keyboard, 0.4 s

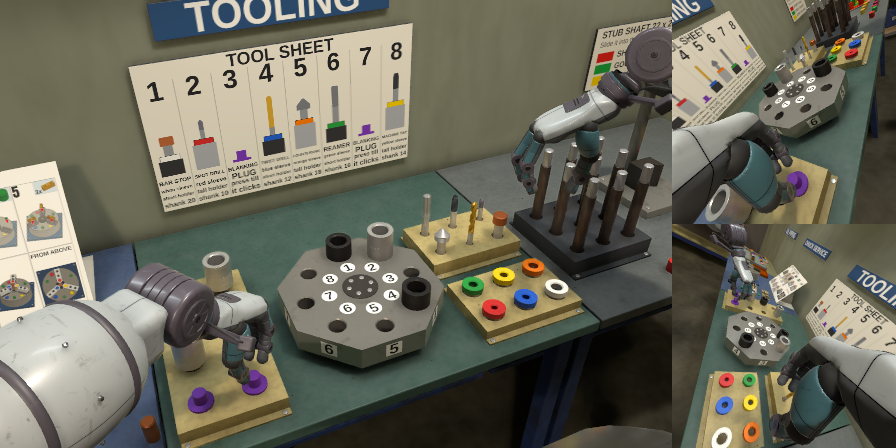R 359 522 854, 0 100 0, -98 -1 20, 45, tips 22 25 153, 34 91 155, 9 91 154. L -161 681 603, -1 100 0, -32 0 -95, 23, tips 22 -36 153, 33 -80 154, 9 -80 154. Base. Camera 766, -2 57 82, 100 4 0

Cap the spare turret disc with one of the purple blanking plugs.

L> d1 f8 s2
